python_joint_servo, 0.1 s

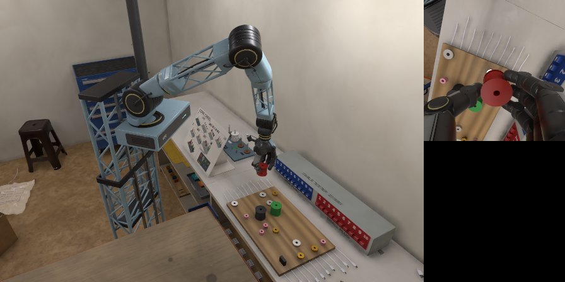R joints 1 57 32 117 -69 28 20, 557 249 201, 0 0 -100, 42 91 0, 43, tips 0 -31 175, 30 25 177, 0 36 179, -30 24 177. Torso joints 795. Base. Camera 759 -1016 1156, -30 79 -53, 94 34 -2
arm.servo_j([0.010, 0.998, 0.562, 2.036, -1.206, 0.497, 0.350])
arm.gripper.move(0.043)
arm.move_thumb(0.000, -0.031, 0.175)
arm.move_index(0.030, 0.025, 0.177)
arm.move_middle(0.000, 0.036, 0.179)
arm.move_ring(-0.030, 0.024, 0.177)
torso.move(0.795)
base.move(0.000, 0.000, 0.000)

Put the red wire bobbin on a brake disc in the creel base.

arm.servo_j([-0.102, 1.001, 0.572, 2.034, -1.207, 0.501, 0.464])
arm.gripper.move(0.029)
arm.move_thumb(0.000, -0.023, 0.173)
arm.move_middle(0.000, 0.022, 0.176)
arm.move_ring(-0.030, 0.025, 0.177)
